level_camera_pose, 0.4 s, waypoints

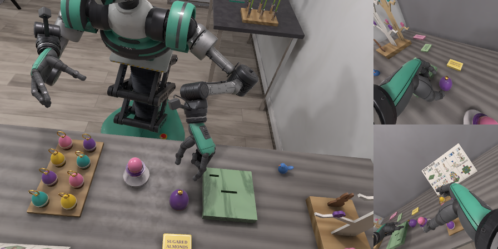R -297 500 516, 78 33 -53, -56 -2 -83, 96, tips 15 -12 123, 21 106 124, 4 106 125, -13 107 122, -28 104 102. L 57 631 351, -37 84 -39, -72 0 69, 35, tips 15 -12 124, 15 -81 126, 6 -43 74, -10 -40 65, -22 -39 58. Camera 750, 7 77 63, 100 -9 0
R426625379578533447444498417096t500500500i500500500m500500500r500500500l500500500 L514658338463584461428500569035t500500500i500500500m500500500r500500500l500500500

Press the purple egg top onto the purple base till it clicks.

L520660336463582457424500565035t500501500r500500501l500500502
